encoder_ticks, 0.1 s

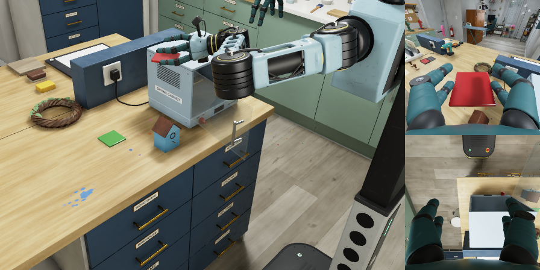R joints 134 17 -129 87 -44 76 138, 485 -83 408, -2 0 -100, -1 100 0, 112, tips 19 -66 131, 19 66 131, -19 66 131, -19 -66 131. L joints 73 71 -88 130 1 -90 -173, 543 355 384, 82 52 -25, 53 -85 0, 68, tips 19 42 131, 19 -42 131, -19 -43 131, -19 43 131. Torso joints 907. Camera -300 1149 889, 53 -62 -57, -73 -68 5
3576,2244,577,3042,1544,2908,3618,112,19,-66,131,19,66,131,-19,66,131,-19,-66,131,2877,2853,1052,3524,2060,1023,84,68,19,42,131,19,-42,131,-19,-43,131,-19,43,131,907

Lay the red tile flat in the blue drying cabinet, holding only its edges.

3577,2244,577,3044,1543,2906,3618,112,19,-66,131,19,66,131,-19,66,131,-19,-66,131,2997,2720,1000,3528,2129,907,74,69,19,42,131,19,-43,131,-19,-29,130,-19,30,131,908
